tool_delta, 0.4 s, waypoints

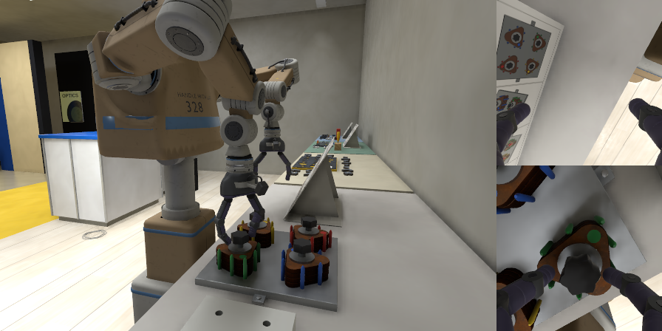R -19 262 602, 0 100 0, -82 0 -57, 49, tips 0 -33 146, 0 32 147. L 86 217 1012, 0 100 0, -99 0 -12, 102, tips 0 60 146, 0 -59 147. Base. Camera 352, 0 17 99, 100 0 0

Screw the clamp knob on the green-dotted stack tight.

R500500500500500397501t500499500i500500500 L501500500t500500500i500499500
